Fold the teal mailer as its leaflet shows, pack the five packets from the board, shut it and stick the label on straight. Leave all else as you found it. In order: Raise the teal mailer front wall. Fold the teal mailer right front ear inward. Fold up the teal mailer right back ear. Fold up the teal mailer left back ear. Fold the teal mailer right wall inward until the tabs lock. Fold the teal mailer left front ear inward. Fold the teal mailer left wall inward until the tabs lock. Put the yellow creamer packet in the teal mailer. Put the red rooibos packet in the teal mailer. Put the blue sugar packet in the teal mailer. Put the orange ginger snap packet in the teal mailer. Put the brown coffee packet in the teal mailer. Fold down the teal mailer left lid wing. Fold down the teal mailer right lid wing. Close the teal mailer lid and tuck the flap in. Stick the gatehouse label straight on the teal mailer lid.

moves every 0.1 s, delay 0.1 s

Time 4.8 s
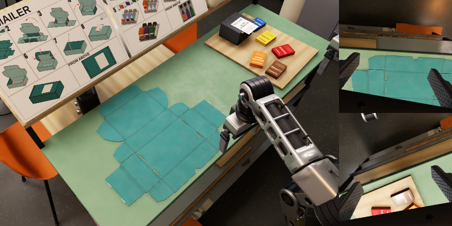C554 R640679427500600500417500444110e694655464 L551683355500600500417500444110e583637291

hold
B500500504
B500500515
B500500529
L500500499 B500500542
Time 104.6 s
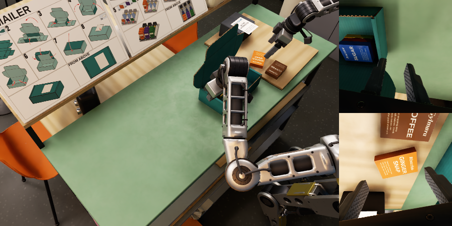C554 R606711483465593513464499407091e694647493 L539697408486594531417506444030e549681328

R500500500
R498505500501500500510
R494515500e490501500
R491524501
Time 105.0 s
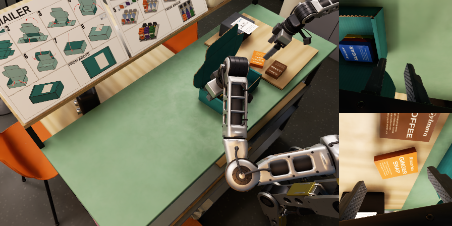C554 R605712483465593514464500407101e693647493 L539697407486594531417506444030e549681328

R489528502500500500500
R489528502
R491523502
R494515502
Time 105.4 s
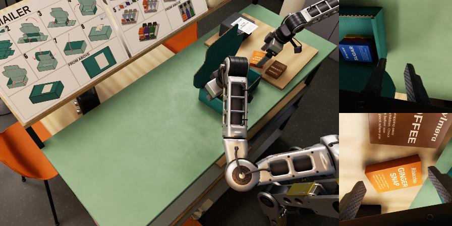C554 R600724484465593514464500407101e687651493 L539697408486594531417506444030e549681328

R498507501
hold
hold
hold
R500499500500500500476
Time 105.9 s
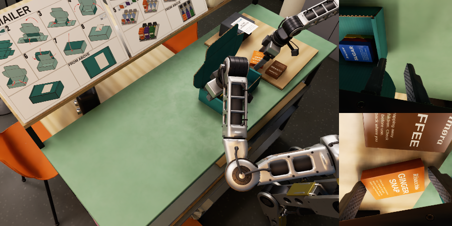C554 R600727484465593514464500407101e685653493 L539697408486594531417506444030e549681328

hold
hold
hold
R500493500
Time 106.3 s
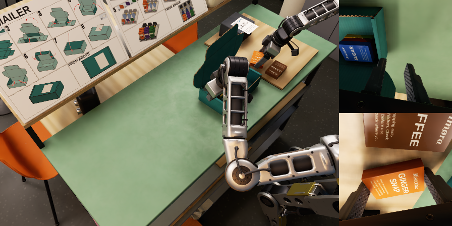C554 R600727484465593514464500407083e685653493 L539697408486594531417506444030e549681328

R500481500
R498469497500502500490e501484498
R494461492500506500500e494479496
R488464482500509500500e486480495
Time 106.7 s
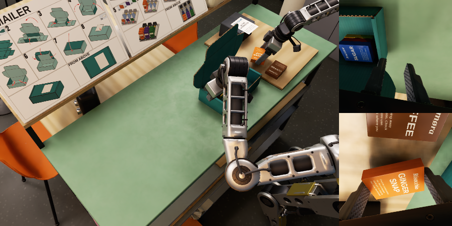C554 R599719484465593514462500407083e686649493 L539697408486594531417506444030e549681328

R483475472500512500500e472483492
R478485465500512500500e462487489
R475493461500510500500e458490486
R475498460500509500500e455493482
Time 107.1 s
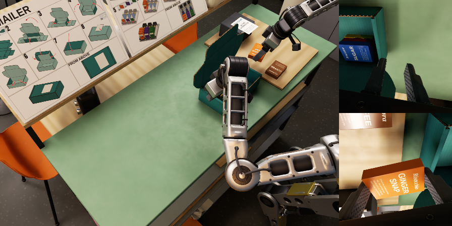C554 R592707473468593520448500415083e674641489 L539697408486594531417506444030e549681328

R475501459500508500500e457496480
R475502459500506500500e458498477
R475503460500506500500e460500475
R479511466500506501500e466504477
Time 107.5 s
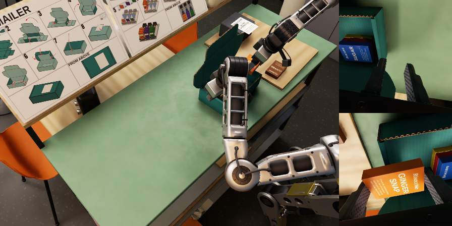C554 R581707455471593524438501422083e655639480 L539697408486594531417506444030e549681328

R486524477499504501500
R493534489
R497540497
R500535499
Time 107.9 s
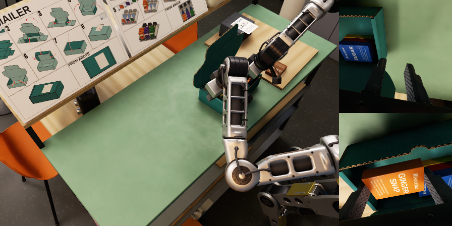C554 R574717444473593525433500426083e643644473 L539697407486594531417506444030e549681328

R501526500
R500515500e496505497
R500506500e497500497
hold
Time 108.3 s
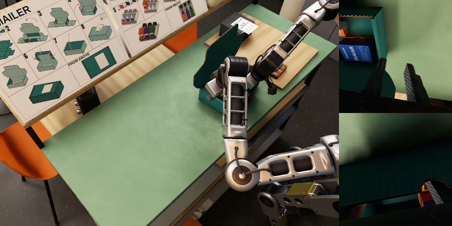C554 R574729444472593525433500426083e641651472 L539697408486594531417506444030e549681328

hold
hold
hold
R500500500500500500514
R500500500500500500507
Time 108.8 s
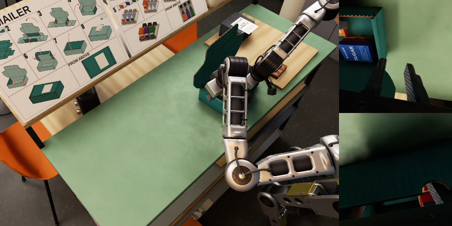C554 R574729444472593525433500426083e641650472 L539697407486594531417506444030e549681328

hold
hold
R500493500
R500479500
